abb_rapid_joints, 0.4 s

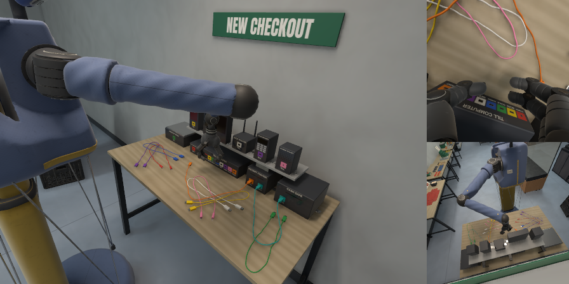R joints 83 48 -102 104 -74 -9 37, 711 -303 99, 0 0 -100, -30 95 0, 40, tips 0 -32 159, 15 31 160, -15 30 160. Torso joints 830. Base. Camera -145 -1050 787, 68 58 -45, 67 -74 6
MoveAbsJ [83.3,48.4,-102.4,104.1,-74.1,-9.0,37.4], vmax, fine, tool0;
g_MoveTo 40.2;
Set_thumb [0.0,-32.2,158.5];
Set_index [15.2,30.6,159.7];
Set_middle [-15.2,30.4,160.1];
Set_torso [830.4];
Set_base [0.0,0.0,0.0];

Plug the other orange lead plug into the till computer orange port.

MoveAbsJ [85.1,39.1,-106.2,103.8,-72.0,-8.9,42.4], vmax, fine, tool0;
g_MoveTo 40.5;
Set_thumb [0.0,-32.2,158.3];
Set_index [15.2,30.7,159.6];
Set_middle [-15.2,31.2,159.8];
Set_base [0.1,0.1,0.0];
